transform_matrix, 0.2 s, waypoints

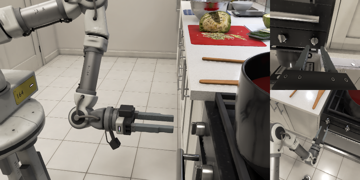R 574 -17 840, 100 0 0, 0 100 0, 40. Camera 571 -550 1209, -15 88 -45, 99 16 -1
matrix: 0.003 -0.001 1.000 0.574 0.000 1.000 0.001 -0.017 -1.000 0.000 0.003 0.840; gripper: 0.040

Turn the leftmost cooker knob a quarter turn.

matrix: 0.002 -0.001 1.000 0.577 0.000 1.000 0.001 -0.017 -1.000 0.000 0.002 0.840
